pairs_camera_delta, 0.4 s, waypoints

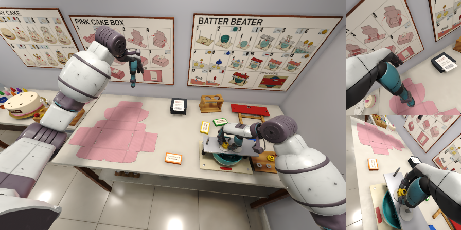R 267 144 670, -2 69 72, -62 -57 53, 23, tips 21 35 153, 34 78 155, 8 78 154. L -199 -211 747, 0 68 73, -12 72 -68, 119, tips 21 13 152, 30 -130 154, 6 -130 154. Base. Camera 748, 0 -68 -73

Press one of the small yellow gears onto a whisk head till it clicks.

R: position x=+0 y=+10 z=+11 grip=-15 thumb thumb_x=+5 thumb_y=+38 thumb_z=-15 index index_x=-3 index_y=-21 index_z=-8 middle middle_x=-1 middle_y=-17 middle_z=-8 | L: position x=+0 y=+0 z=+0 | base forward=+0 left=+0 turn_left=+0.0
